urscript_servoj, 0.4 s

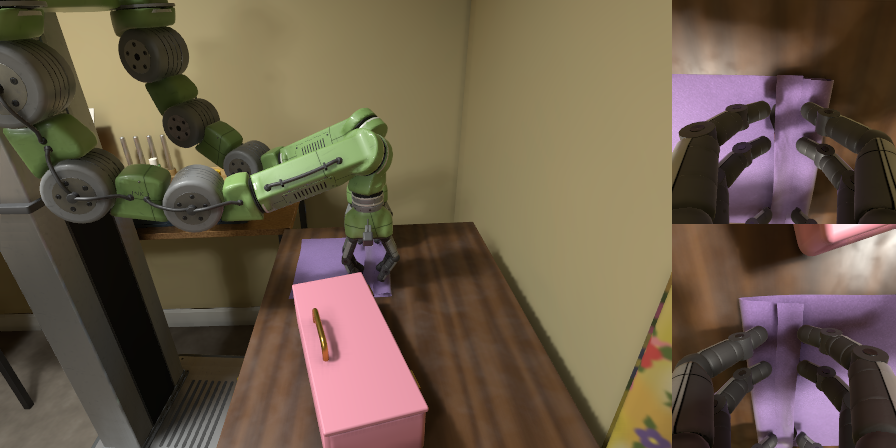R joints -15 13 49 43 132 132 -36, 573 -64 31, 0 0 -100, -100 -5 0, 25, tips 18 -21 146, 18 20 146, -18 20 146, -18 -20 146. L joints -13 21 22 70 118 150 -45, 565 86 32, 0 0 -100, 100 5 0, 26, tips 18 22 146, 18 -20 146, -18 -20 146, -18 20 146. Torso joints 645. Base. Camera 607 -757 512, -12 88 -47, 99 10 -7
servoj([-0.2649, 0.2292, 0.8544, 0.7475, 2.2968, 2.3057, -0.6325]) # right
rq_move(204) # right
set_thumb([0.018, -0.021, 0.146]) # right
set_index([0.018, 0.020, 0.146]) # right
set_middle([-0.018, 0.020, 0.146]) # right
set_ring([-0.018, -0.020, 0.146]) # right
servoj([-0.2277, 0.3615, 0.3917, 1.2286, 2.0675, 2.6112, -0.7921]) # left
rq_move(203) # left
set_thumb([0.018, 0.022, 0.146]) # left
set_index([0.018, -0.020, 0.146]) # left
set_middle([-0.018, -0.020, 0.146]) # left
set_ring([-0.018, 0.020, 0.146]) # left
set_torso([0.645])
set_base([0.000, 0.000, 0.0000])

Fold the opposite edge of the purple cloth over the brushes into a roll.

servoj([-0.2676, 0.2040, 0.8745, 0.7602, 2.2887, 2.3183, -0.6383]) # right
rq_move(190) # right
set_thumb([0.018, -0.024, 0.146]) # right
set_index([0.018, 0.024, 0.146]) # right
set_middle([-0.018, 0.024, 0.147]) # right
set_ring([-0.018, -0.024, 0.147]) # right
servoj([-0.2303, 0.3404, 0.4087, 1.2398, 2.0541, 2.6277, -0.8033]) # left
rq_move(190) # left
set_thumb([0.018, 0.024, 0.147]) # left
set_index([0.018, -0.024, 0.146]) # left
set_middle([-0.018, -0.024, 0.147]) # left
set_ring([-0.018, 0.024, 0.147]) # left
